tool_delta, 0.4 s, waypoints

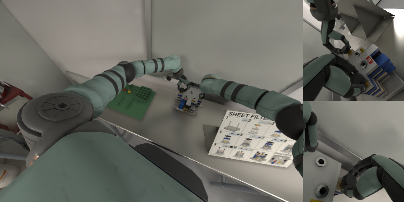R 334 514 422, 0 100 0, 71 0 70, 26, tips 14 21 104, 19 59 105, 4 59 105. L 210 514 475, 0 100 0, -95 0 32, 25, tips 15 -21 105, 18 -58 106, 3 -59 105. Base. Head 33 54. Camera 673, 0 81 59, 100 0 0

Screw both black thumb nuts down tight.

R499500500499499475505t500497500i500503500m500503500 L499499500500499474505t500503500i500497500m500497500 E500500
